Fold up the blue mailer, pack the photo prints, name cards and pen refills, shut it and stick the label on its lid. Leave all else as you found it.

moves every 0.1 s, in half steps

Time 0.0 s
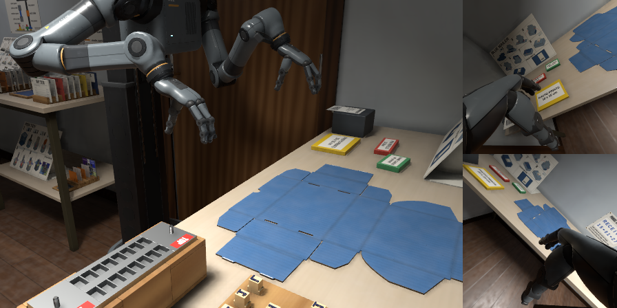C520 R473568463500600500590500457096t517487622i529606624m506607625r482607621e367525504 L549554534500600500410500543096t517513622i529394623m506393625r482393621e492554612

hold
R500494500 L500494500
R500480500e500482500 L500480500e500482500
R500468500e500466500 L500468500e499466503
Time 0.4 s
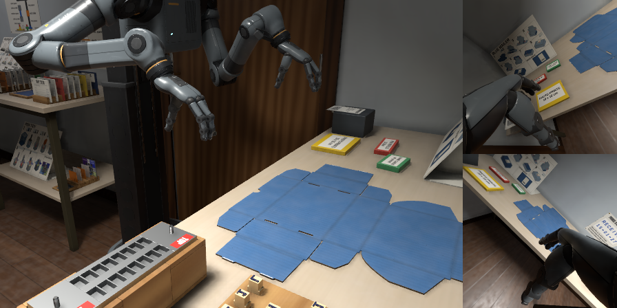C520 R473565463500600500590500457096t517487622i529606624m506607625r482607621e367524504 L549551534500600500410500543096t517513622i529394623m506393625r482393621e492553611

R500464500e500460500 L501464502e499462503
R499474503e500472500 L499476503e498474501
Le498488501
hold
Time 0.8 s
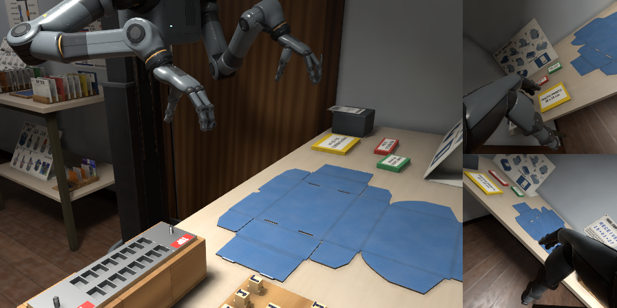C520 R473560463500600500590500457096t517487622i529606624m506607625r482607621e367518504 L549547534500600500410500543096t517513622i529394623m506393625r482393621e492547612

hold
hold
hold
hold
R500500500 Le517498509
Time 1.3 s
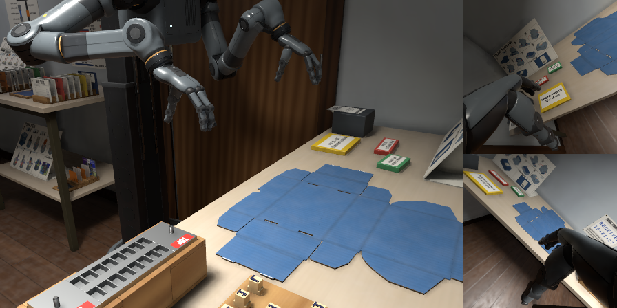C520 R473560463500600500590500457096t517487622i529606624m506607625r482607621e367518504 L549547534500600500410500543096t517513622i529394623m506393625r482393621e492547612

Le524498514
hold
hold
hold
B500500499
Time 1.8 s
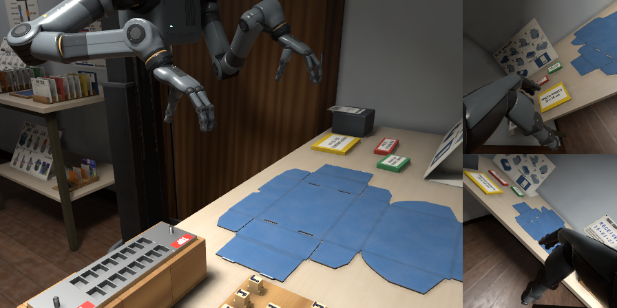C520 R473560463500600500590500457096t517487622i529606624m506607625r482607621e367518504 L549547534500600500410500543096t517513622i529394623m506393625r482393621e495547613

B500500494
B500500486
B500500475
R497500499 B500500465
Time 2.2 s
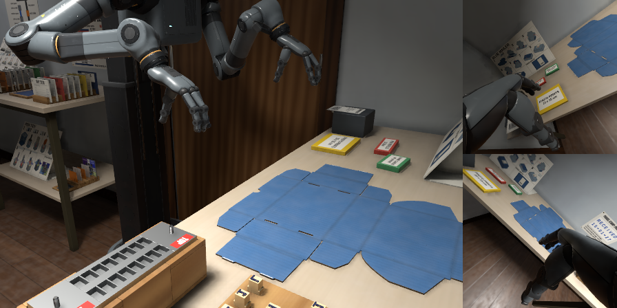C520 R469560461500600499589500454096t517487622i529606623m506607625r482607621e364518506 L547547530500600500411500546096t517513622i529394623m506393625r482393621e495547611

L498498497 B500500456
R497500499 B500500448
B500500441
B500500434
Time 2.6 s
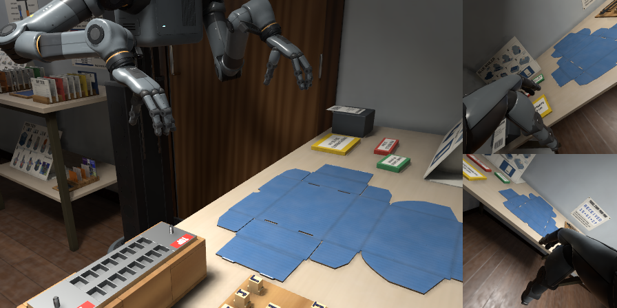C520 R448560457500600500581500441096t517487622i529606623m506607625r482607621e351518517 L536547512500600500419500559096t517513622i529394623m506393625r482393621e497547601

L498500501 B500500429
R497500499 L497500499 B500500425
B500500421
B500500418
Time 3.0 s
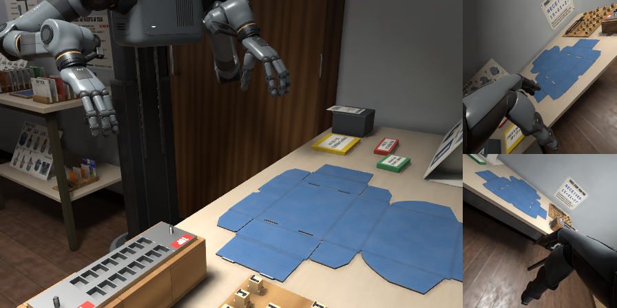C520 R417561456500600500566500425096t517487622i529606623m506607625r482607621e336518537 L515547491500600500434500575096t517513622i529394623m506393625r482393621e497547586

B500500418
B500500418
B500500419
R501498502 B500500421
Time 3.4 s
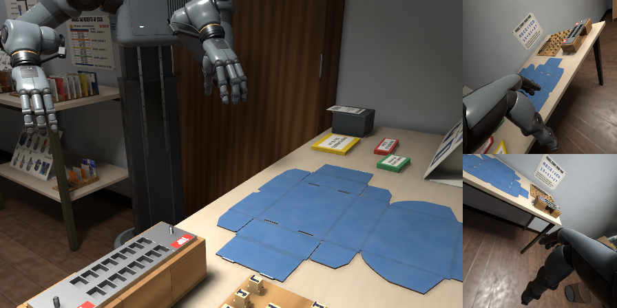C520 R384561464500600500546500411096t517487622i529606623m506607625r482607621e325518561 L487547474500600500455500589096t517513622i529394623m506393625r482393621e492547570

B500500425
B500500431
B500500436
L503500501 B500500443
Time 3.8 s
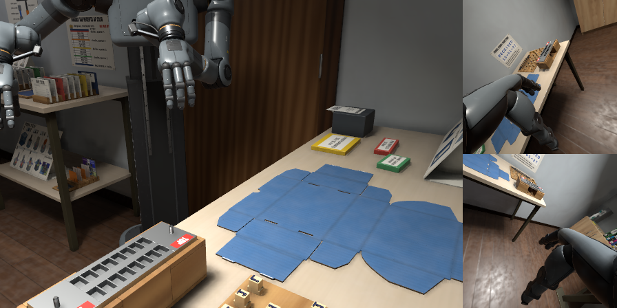C520 R360560475500600499528500404096t517487622i529606623m506607625r482607621e320518584 L463547465500600500472500596096t517513622i529394623m506393625r482393621e486547557

R502500499 B500500451
B500500460
B500500470
L503500501 B500500479
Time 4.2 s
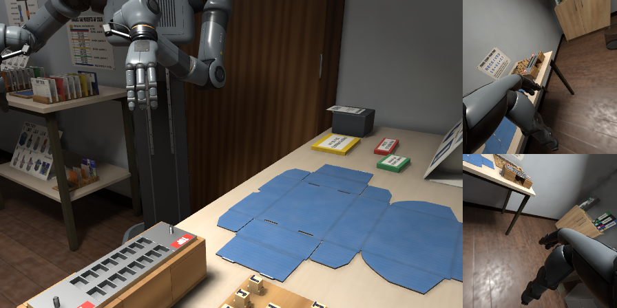C520 R343560486500600499513499401096t517487622i529606623m506607625r482607621e319518598 L444547462500600500487500599096t517513622i529394623m506393625r482393621e481547551

R503500498 B500500488
L504500500 B502500496
B508500501
B517500502
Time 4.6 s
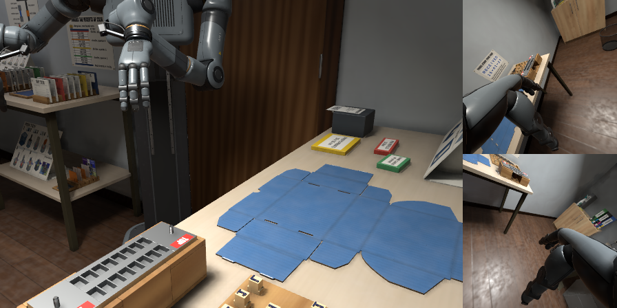C520 R341560487500600499511499401096t517487622i529606623m506607625r482607621e320518599 L441547461500600500489500599096t517513622i529394623m506393625r482393621e480547548

B527500502
B536500501
R501502495 B545500501
B552500502
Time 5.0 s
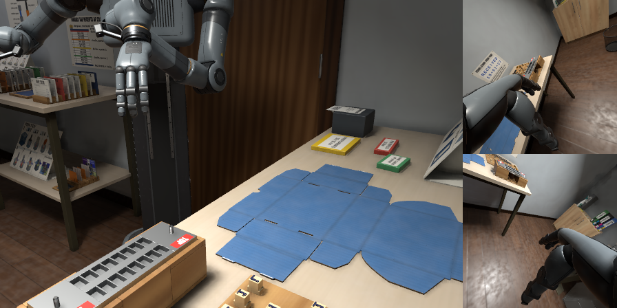C520 R343560472500600499512499401096t517487622i529606623m506607625r482607621e321518584 L444547446500600500489500599096t517513622i529394623m506393625r482393621e482547534

B558500502
B563500502
B567500502
B568500503
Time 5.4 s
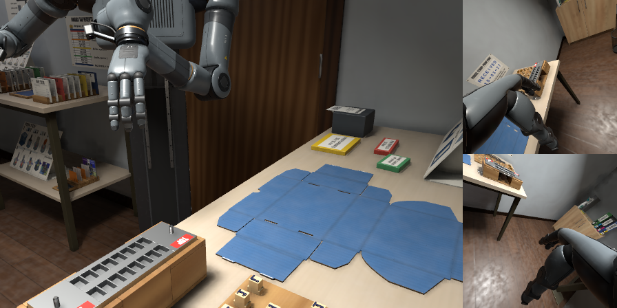C520 R347560445500600499512499401096t517487622i529606623m506607625r482607621e325518557 L448547419500600500488500599096t517513622i529394623m506393625r482393621e486547508

B569500503
B568500502
B566500502
B563500502
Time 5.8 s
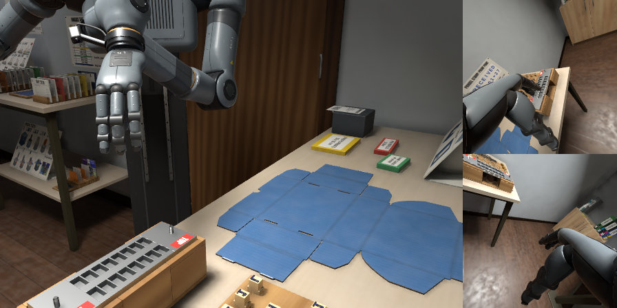C520 R351561419500600500513500401096t517487622i529606623m506607625r482607621e328518527 L452547393500600500488500599096t517513622i529394623m506393625r482393621e490547479

B559500502
B552500502
B545500502
B536500501
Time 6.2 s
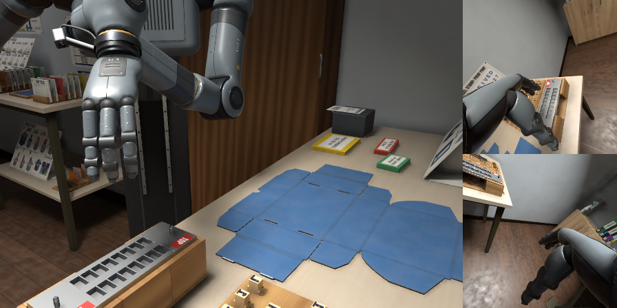C520 R355561391500600500513500401096t517487622i529606623m506607625r482607621e331518503 L456547367500600500487500599096t517513622i529394623m506393625r482393621e493547456

B527500500
B518500500
B509500500
B502500504
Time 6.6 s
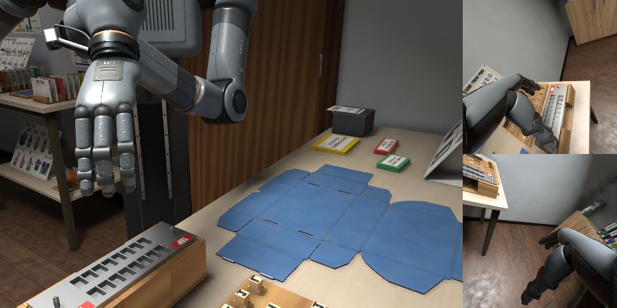C520 R356561383500600500514500401096t517487622i529606623m506607625r482607621e332518495 L457547358500600500487500599096t517513622i529394623m506393625r482393621e494547448

B499500512
B499500524
B500500536
R504500495 L503502498 B500500546
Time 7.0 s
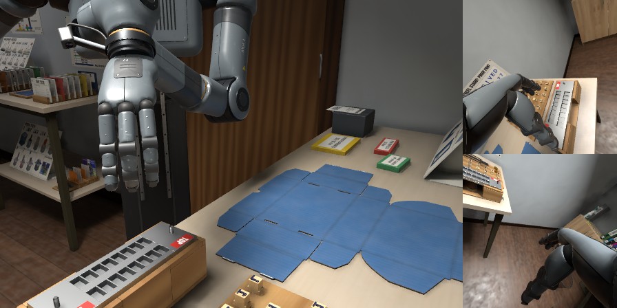C520 R361560380500600499518499402096t517487622i529606623m506607625r482607621e332518488 L463547360500600500482500598096t517513622i529394623m506393625r482393621e497547451

B500500555
L503500501 B500500562
R501498502 B500500569
B500500573
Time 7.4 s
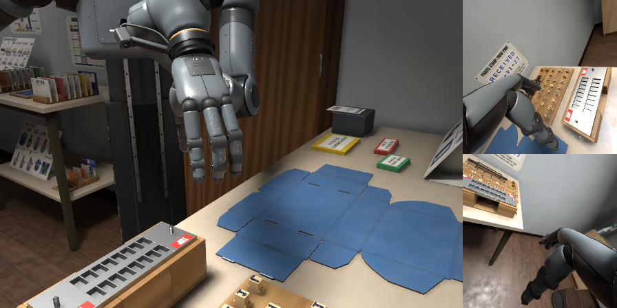C520 R385560366500600499537500407096t517487622i529606623m506607625r482607621e335518468 L489547367500600500463500593096t517513622i529394623m506393625r482393621e503547462

L503500501 B500500578
R502500499 B500500581
B500500581
B500500580
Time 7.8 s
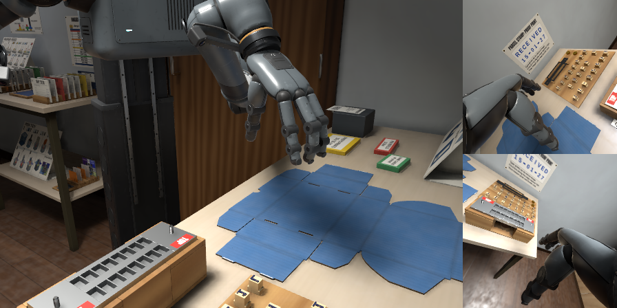C520 R417560355500600500558500418096t517487622i529606623m506607625r482607621e344518443 L518547381500600500442500582096t517513622i529394623m506393625r482393621e509547477

B500500577
B500500574
B500500568
B500500561
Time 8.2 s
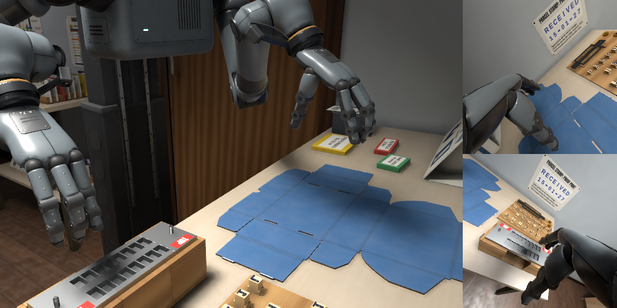C520 R444560353500600500573500431096t517487622i529606623m506607625r482607621e357518422 L538547398500600500427500569096t517513622i529394623m506393625r482393621e510547492

R498500501 B500500553
L497498499 B500500544
B500500534
L499500498 B500500523
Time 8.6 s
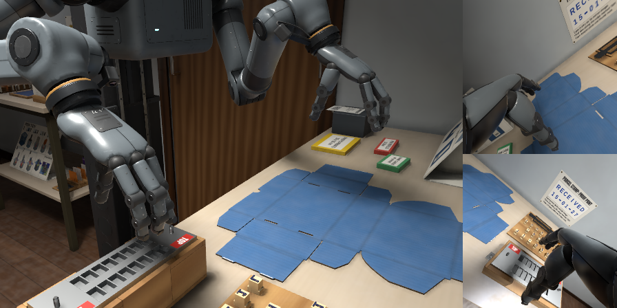C520 R465560355500600500582500443096t517487622i529606623m506607625r482607621e367518411 L551547413500600500418500557096t517513622i529394623m506393625r482393621e510547501

R497500499 L499500498 B500500512
R496500500 L498500497
hold
hold
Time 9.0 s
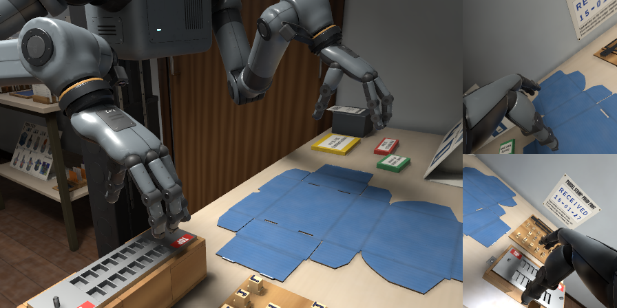C520 R469560356500600500584500446096t517487622i529606623m506607625r482607621e369518410 L553547416500600500416500554096t517513622i529394623m506393625r482393621e510547502

hold
L501500502
hold
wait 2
Lm500501500
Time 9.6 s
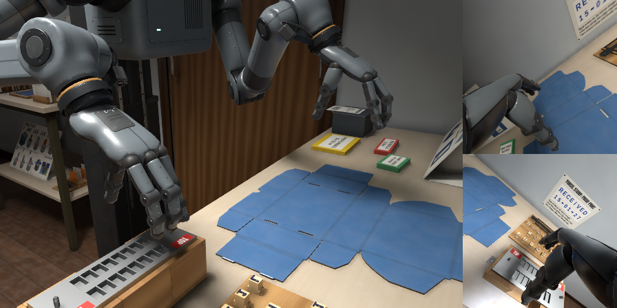C520 R469560356500600500584500446096t517487622i529606623m506607625r482607621e369518410 L553547416500600500416500555096t517513622i529394623m506393625r482393621e510547502

Lm500515500r501508501
Lm500547486r503537497
Li500501500m500554466r505562472
Lm500540455r504553453
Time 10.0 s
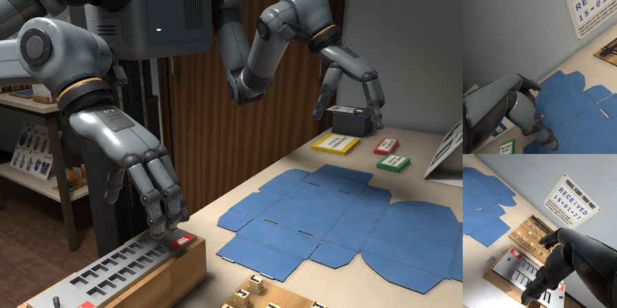C520 R469560356500600500584500446096t517487622i529606623m506607625r482607621e369518410 L553547416500600500416500555075t517513622i529395624m506447600r487447605e510547502

Lm500517466r501526453
hold
Lr500500491
Lr500499497
Rm500499500 Lm500500499
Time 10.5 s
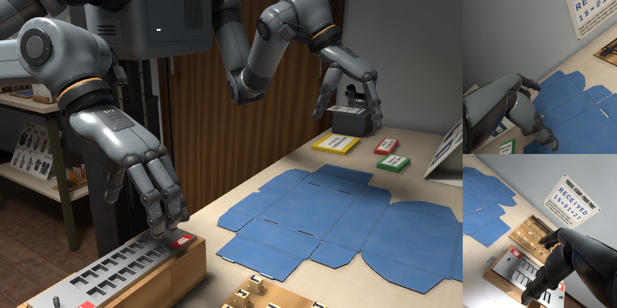C520 R469560356500600500584500446096t517487622i529606623m506607625r482607621e369518410 L553547416500600500416500555071t517513622i529395624m506456575r487460568e510547502

Rm500485500r501492501 Lr500500499
Rm500453486r503463497
Ri500499500m500445466r505438472
Rm500460455r504448451
